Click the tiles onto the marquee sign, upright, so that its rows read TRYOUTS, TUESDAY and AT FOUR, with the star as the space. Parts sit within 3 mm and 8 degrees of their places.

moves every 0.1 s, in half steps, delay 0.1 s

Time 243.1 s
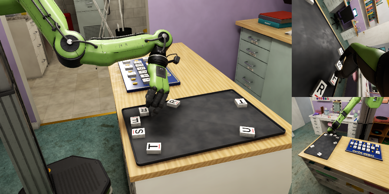C528 R497598414456589487527499404027t514518625i515575626m506544574r490540566e440549424

R496498478488504474500
R491498474488504467500
R487500480489502466500
R484500485492502466500
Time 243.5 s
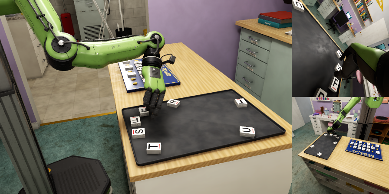C528 R497598409473594481523487404029t515516625i515577625m506544574r490540566e435548419

R480502490494502465500
R476502495497500465500
R470504500499500466500
R468500507503500468500
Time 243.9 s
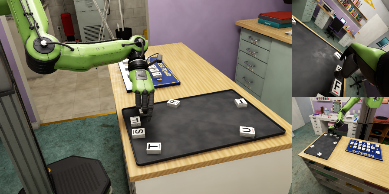C528 R493599407498597477518478404029t515516625i515577625m506544574r490540566e425546410

R467498512508498467500
R463498520511498467500
R455498526516498468500
R445498533521498472500
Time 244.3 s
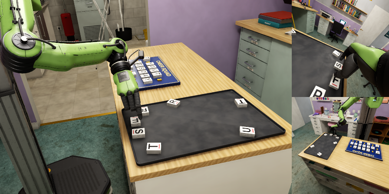C528 R486598410523596484514480403029t515516625i515577625m506544574r490540566e416541400

R443498534523500478500
R462500523515502486500
hold
hold
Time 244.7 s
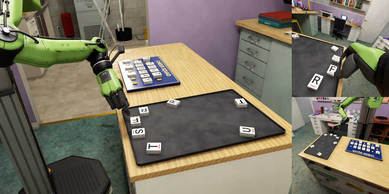C528 R477597416536593496512491401029t515516625i515577625m506544574r490540566e409533393

hold
hold
R498500501
hold
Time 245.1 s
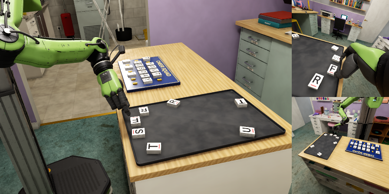C528 R478598416536593496512491401029t515516625i515577625m506544574r490540566e408534393

R498500501
R497500500
hold
hold
